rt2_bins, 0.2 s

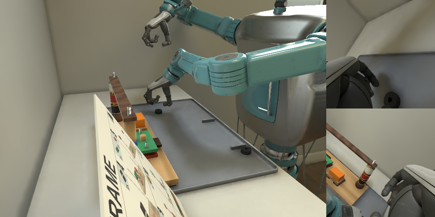R 470 -201 265, -3 19 -98, 99 15 0, 20, tips 17 22 107, 17 72 107, 6 44 74. L 479 -174 36, 0 1 -100, -81 58 0, 25, tips 16 -19 106, 16 -75 108, 6 -44 74. Base. Camera 708 698 384, -26 -89 -37, -96 28 -1

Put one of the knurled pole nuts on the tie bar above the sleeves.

0 128 128 128 128 128 128 201 128 128 128 128 128 128 128 128 128 128 128 117 128 128 128 187 128 128 128 128 128 128 128 128 128 128 128 128
